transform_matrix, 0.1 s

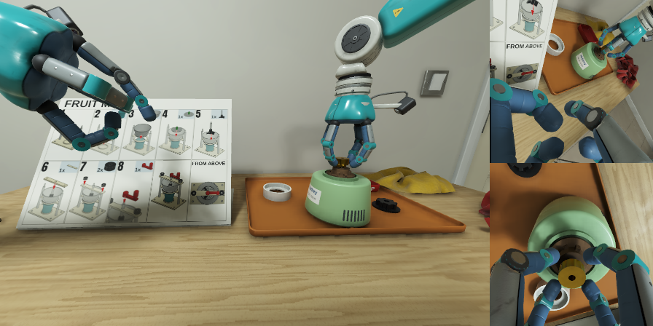R 497 -238 130, 0 0 -100, -34 94 0, 36, tips 0 -25 123, 25 0 123, 0 24 123, -24 0 123. L 394 105 216, 45 -76 -47, 23 -41 88, 6, tips 0 0 123, 19 0 91, 0 -19 91, -19 0 91. Base. Camera 170 -7 206, 97 -7 -24, -7 -100 0
right matrix: -0.940 -0.342 -0.005 0.497 -0.342 0.940 -0.001 -0.238 0.005 0.001 -1.000 0.130; gripper: 0.036; thumb: 0.000 -0.025 0.123; index: 0.025 0.000 0.123; middle: 0.000 0.024 0.123; ring: -0.024 0.000 0.123
left matrix: 0.863 0.229 0.450 0.394 0.504 -0.413 -0.758 0.105 0.012 0.882 -0.472 0.216; gripper: 0.006; thumb: 0.000 0.000 0.123; index: 0.019 0.000 0.091; middle: 0.000 -0.019 0.091; ring: -0.019 0.000 0.091
base: 0.000 0.000 0.000

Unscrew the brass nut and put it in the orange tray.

right matrix: -0.993 0.115 -0.004 0.497 0.115 0.993 0.002 -0.238 0.004 0.001 -1.000 0.131
left matrix: 0.863 0.229 0.450 0.393 0.504 -0.412 -0.759 0.106 0.012 0.882 -0.471 0.217; thumb: 0.000 -0.001 0.124; middle: 0.000 -0.020 0.092
